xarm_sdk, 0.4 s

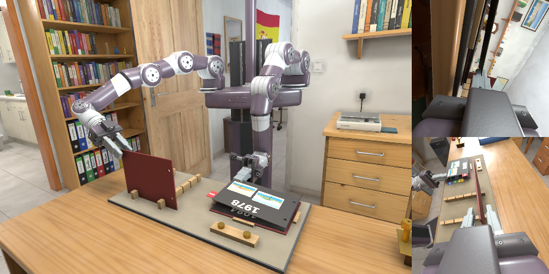R 534 -417 162, 35 74 -57, 90 -43 0, 28. L 492 -53 46, 92 -40 0, 4 9 99, 1. Base. Camera 1210 -30 415, -94 -16 -29, -15 99 -6
right.set_servo_cartesian([533.6, -417.2, 162.4, 180.0, -55.3, 64.8])
right.set_gripper_position(257)
left.set_servo_cartesian([492.0, -52.6, 45.8, 90.1, 6.0, 66.2])
left.set_gripper_position(7)
base.move(0.0, 0.0, 0.0)

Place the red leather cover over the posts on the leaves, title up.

right.set_servo_cartesian([534.0, -416.1, 161.2, 180.1, -55.4, 64.6])
right.set_gripper_position(0)
left.set_servo_cartesian([494.3, -54.7, 41.4, 90.0, 5.9, 66.2])
left.set_gripper_position(0)
base.move(-0.1, 0.0, 0.0)
